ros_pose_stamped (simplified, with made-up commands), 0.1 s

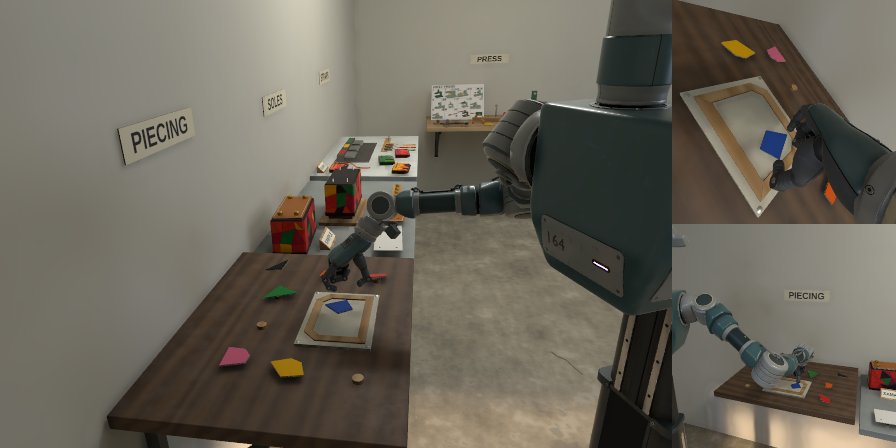R 252 -538 877, 0 2 -100, 100 5 0, 33, tips 15 14 108, 15 80 110, 7 43 74, -10 40 66, -22 39 59. Base. Camera 502 441 1446, -21 -91 -36, -97 24 -4
pose: {position: {x: 0.2518, y: -0.5376, z: 0.8774}, orientation: {x: -0.688, y: -0.726, z: -0.005, w: 0.007}}
gripper: {position: 0.0326}
thumb: {thumb_x: 0.0154, thumb_y: 0.0141, thumb_z: 0.1085}
index: {index_x: 0.0153, index_y: 0.0800, index_z: 0.1100}
middle: {middle_x: 0.0065, middle_y: 0.0434, middle_z: 0.0741}
ring: {ring_x: -0.0096, ring_y: 0.0398, ring_z: 0.0655}
little: {little_x: -0.0217, little_y: 0.0392, little_z: 0.0595}
base: {forward: 0.0000, left: 0.0000, turn_left: 0.000}

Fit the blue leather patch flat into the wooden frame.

pose: {position: {x: 0.2567, y: -0.5384, z: 0.8759}, orientation: {x: -0.514, y: -0.857, z: -0.018, w: 0.028}}
thumb: {thumb_x: 0.0154, thumb_y: 0.0139, thumb_z: 0.1085}
index: {index_x: 0.0153, index_y: 0.0802, index_z: 0.1100}
middle: {middle_x: 0.0065, middle_y: 0.0434, middle_z: 0.0742}
ring: {ring_x: -0.0096, ring_y: 0.0398, ring_z: 0.0656}
little: {little_x: -0.0215, little_y: 0.0393, little_z: 0.0596}
base: {forward: 0.0001, left: 0.0001, turn_left: 0.000}
